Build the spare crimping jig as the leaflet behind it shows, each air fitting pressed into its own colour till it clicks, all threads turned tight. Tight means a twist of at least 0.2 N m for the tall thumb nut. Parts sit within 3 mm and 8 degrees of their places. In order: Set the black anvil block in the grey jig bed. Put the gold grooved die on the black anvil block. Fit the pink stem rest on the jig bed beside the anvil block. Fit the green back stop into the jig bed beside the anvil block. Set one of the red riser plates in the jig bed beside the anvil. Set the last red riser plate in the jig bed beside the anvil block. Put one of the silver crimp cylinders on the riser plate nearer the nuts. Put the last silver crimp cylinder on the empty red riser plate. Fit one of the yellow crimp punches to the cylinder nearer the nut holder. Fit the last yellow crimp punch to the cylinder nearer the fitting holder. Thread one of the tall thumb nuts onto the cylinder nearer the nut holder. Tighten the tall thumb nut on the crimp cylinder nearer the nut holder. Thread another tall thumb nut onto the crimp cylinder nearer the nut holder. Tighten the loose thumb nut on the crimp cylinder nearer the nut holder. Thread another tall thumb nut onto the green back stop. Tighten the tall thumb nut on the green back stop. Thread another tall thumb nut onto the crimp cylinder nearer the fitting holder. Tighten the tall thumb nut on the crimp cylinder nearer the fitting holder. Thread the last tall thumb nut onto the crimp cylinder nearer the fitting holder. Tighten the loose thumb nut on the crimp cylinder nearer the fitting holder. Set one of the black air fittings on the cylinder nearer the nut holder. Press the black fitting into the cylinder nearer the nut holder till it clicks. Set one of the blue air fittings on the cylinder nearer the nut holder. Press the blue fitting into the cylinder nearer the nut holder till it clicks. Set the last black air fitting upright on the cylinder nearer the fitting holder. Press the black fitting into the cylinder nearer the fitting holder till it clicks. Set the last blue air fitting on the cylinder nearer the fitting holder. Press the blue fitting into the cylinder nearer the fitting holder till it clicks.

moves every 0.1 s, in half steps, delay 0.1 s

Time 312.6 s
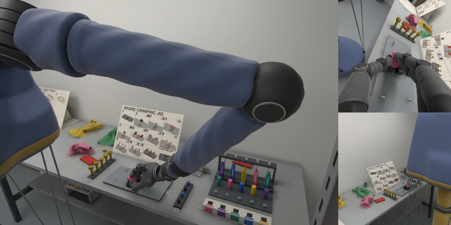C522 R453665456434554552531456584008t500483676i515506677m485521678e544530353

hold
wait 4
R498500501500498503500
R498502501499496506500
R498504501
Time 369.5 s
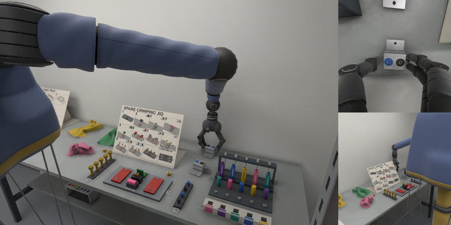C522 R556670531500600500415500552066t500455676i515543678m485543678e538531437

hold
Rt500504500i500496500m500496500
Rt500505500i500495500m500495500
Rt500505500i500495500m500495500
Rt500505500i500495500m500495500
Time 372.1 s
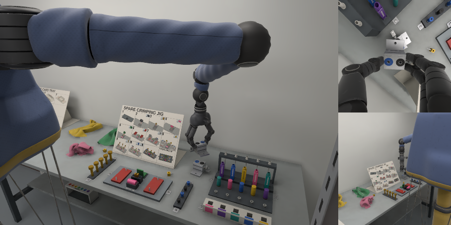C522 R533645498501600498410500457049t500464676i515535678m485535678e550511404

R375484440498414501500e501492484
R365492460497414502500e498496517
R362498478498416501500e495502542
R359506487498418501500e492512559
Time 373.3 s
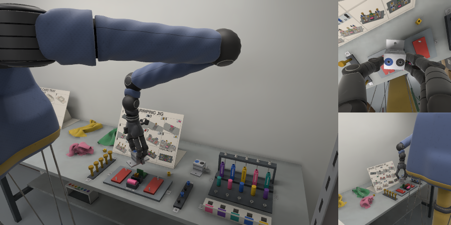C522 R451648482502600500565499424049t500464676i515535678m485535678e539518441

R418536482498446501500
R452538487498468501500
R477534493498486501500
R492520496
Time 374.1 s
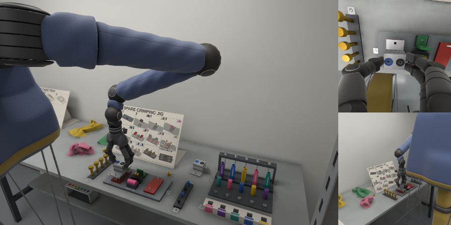C522 R433659478500600500591500458049t500464676i515535678m485535678e529530456

hold
hold
hold
hold
hold
R497496500
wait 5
R497498500499500498500
R497502500498500497500
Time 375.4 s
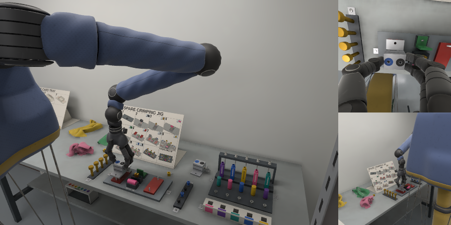C522 R433659478500600500591500458049t500464676i515535678m485535678e529530456

R496502501
R496502498
R496504498
R497506500
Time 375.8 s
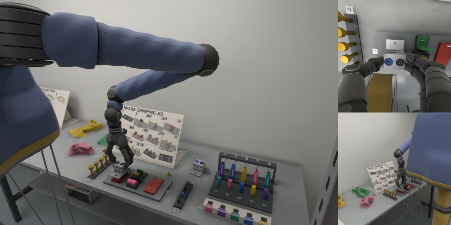C522 R433660479501600499591499458049t500464676i515535678m485535678e528530458

R497508500
R497510500
R497510500
R497508500
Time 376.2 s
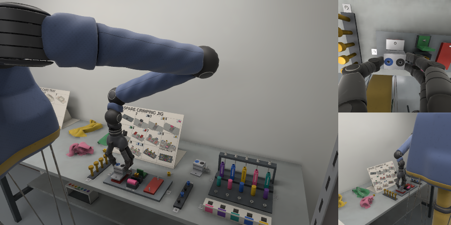C522 R433663478501600499591499458049t500464676i515535678m485535678e528532458

R498504497
R498500497
hold
R497498500
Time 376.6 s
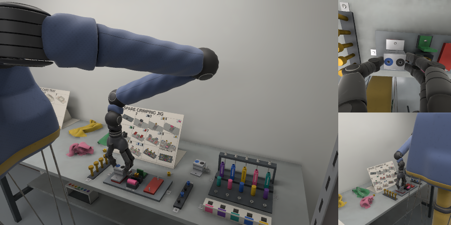C522 R433665478501600499591499458049t500464676i515535678m485535678e527534457

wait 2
Rt500514497i500489498m500489498
Rt500501500i500499500m500499500
Rt500499500i500501500m500501500
Rt500497500i500503500m500503500
Rt500497500i500504500m500504500
Rt500497500
hold
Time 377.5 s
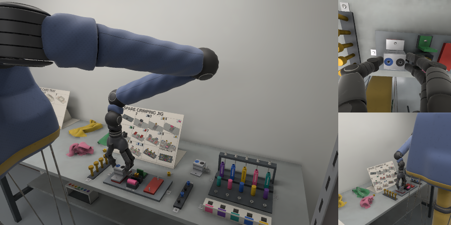C522 R433665478501600499591499458056t500460676i515539678m485539678e527534457

Ri500502500m500502500
Rt500499500
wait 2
R497496500
R497490500
R497482500e504484499
R499474498
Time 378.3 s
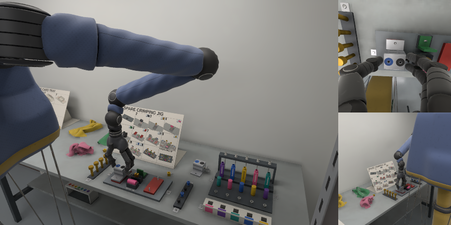C522 R433664479501600499591499458060t500458676i515541678m485541678e528533458

R496466498
R497470500
hold
hold
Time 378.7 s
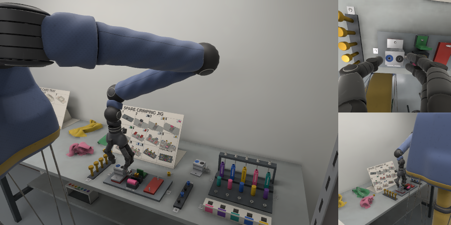C522 R433659479501600499591499458060t500458676i515541678m485541678e528529458

R496498498
hold
R504490499500506500500t500503500i500498500m500497500
R516474501500514500500t500510498i500492498m500491498
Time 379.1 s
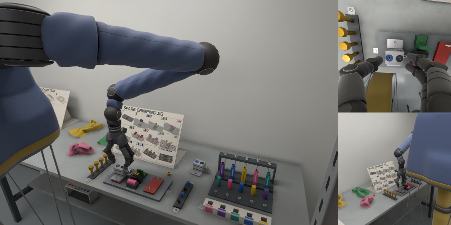C522 R433658478501600499591499458060t500458676i515541678m485541678e528529458

R541466504500530500500t500504499i500496499m500496499
R575466508500550500500t500499500i500500501m500501500
R601474510500566500500i500503501m500504501e558458395
R618482513500580500500t500497501
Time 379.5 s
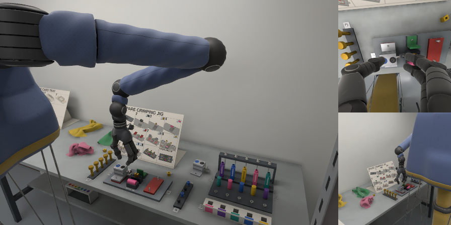C522 R442653480500600499580499440050t500463675i515536677m485536677e534524449

R625488515500590500500
R625492515502596499500
R625494515502596499500e531484396
R625498515502594499500e525484405
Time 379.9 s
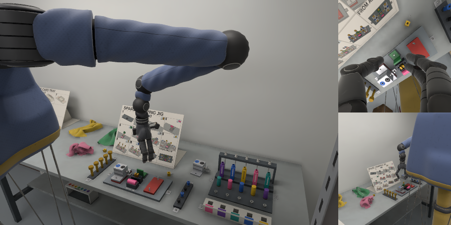C522 R467651483500600499529499404056t500460676i515538678m485539678e544518426

R628500515502590499500e518490415
R627504514502584499500e512494430
R625506515500566497500
R625508515500542497500
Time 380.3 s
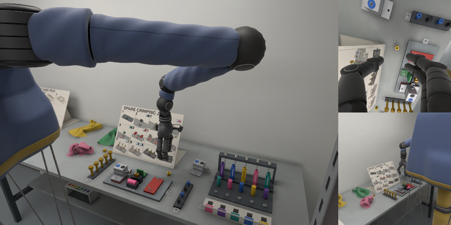C522 R494651486499600499464499407056t500460676i515538678m485539678e549515409

R621512513502520499500
R618516513502508499500
R603520512e501500492
R583526509
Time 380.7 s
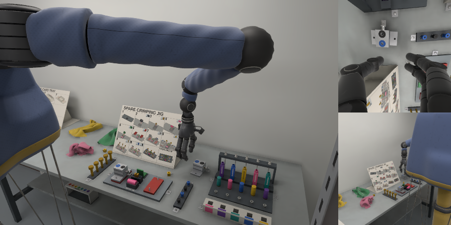C522 R520655490499600499445499416056t500460676i515538678m485539678e550515401

R555528506
R527532502
R506526501
hold
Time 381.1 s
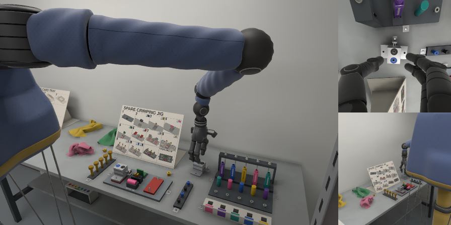C522 R534661491499600499445499416056t500460676i515538678m485539678e549516402

hold
hold
hold
hold
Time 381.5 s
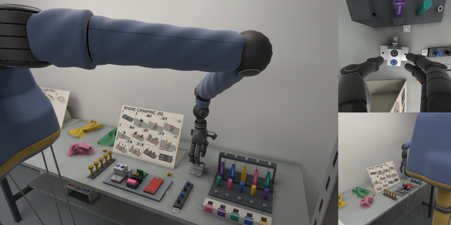C522 R534663491500600500446500416056t500460676i515538678m485539678e549517402

hold
hold
R497496500
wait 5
R498508501
R498520501
R497528500
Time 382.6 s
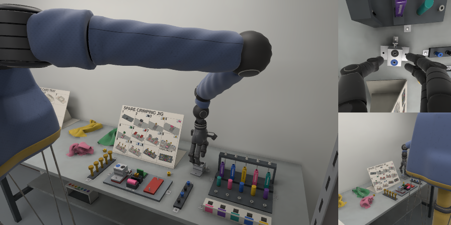C522 R534665492500600500446500416056t500460676i515538678m485539678e549518402

R496528498
R498524497
R499516498
R497506500
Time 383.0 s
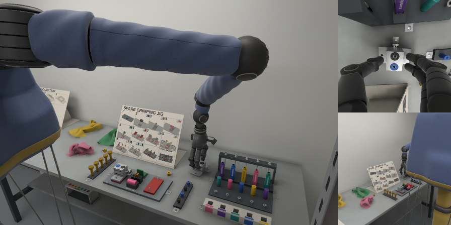C522 R534671492500600500446499416056t500460676i515538678m485539678e549521404

hold
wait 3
Rt500504500i500496500m500496500
Ri500495500m500495500
Rt500504500m500495500
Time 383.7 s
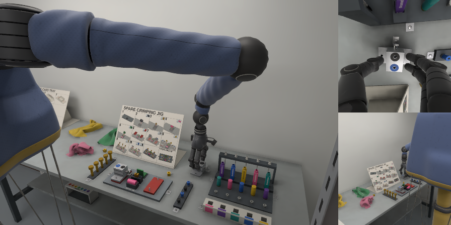C522 R534671492500600500446500416055t500461676i515538678m485538678e548521405

Rt500504500i500495500m500495500
Rt500504500i500495500m500495500
Rt500504500i500495500m500495500
Rt500504500i500495500m500495500
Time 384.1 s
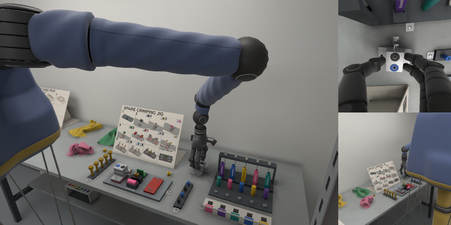C522 R534671492500600500446500416044t500466676i515532678m485532678e548521405

Rt500504499i500497499m500497499
Rt500514496i500489497m500489497
Rt500524492i500482494m500482494
Rt500526490i500479493m500479493
Rt500527490i500479493m500478493
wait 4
R498494497
hold
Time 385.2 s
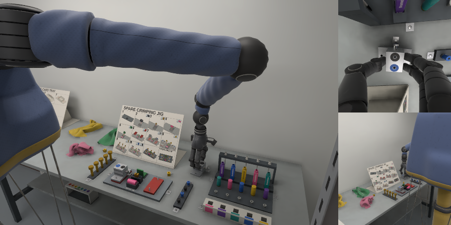C522 R534671492500600500446500416038t500469676i515530678m485530678e548522405

hold
hold
R497474500500508500500
R493450498500520500500
R479426489500544500500e505476474
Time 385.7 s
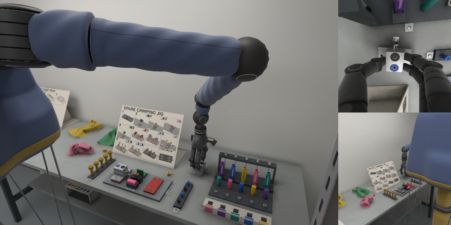C522 R534670491500600500444499417038t500469676i515530678m485530678e549521404

R461418479500568500500e506474465
R449424473500582500500e505482464
R440442468500586500500e503494465
R437454468500586500500e501500472
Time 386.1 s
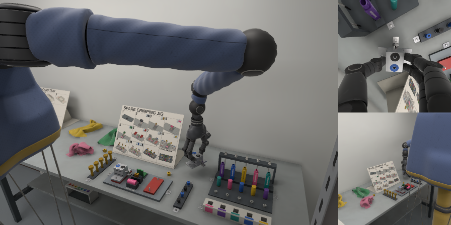C522 R527656488500600500414500448038t500469676i515530678m485530678e550516396

R436464466501586502500e500498474
R436470466500586503500
R436476466500584503500
R437480468500582500500
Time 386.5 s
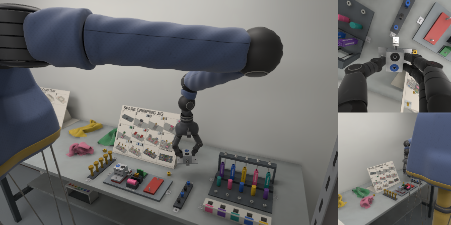C522 R515648481500600500400500508038t500469676i515530678m485530678e550515390

R439484466500580500500
R437486468500580503500e498506491
R436488466500582503500e500502493
R436492466500582500500e500504497
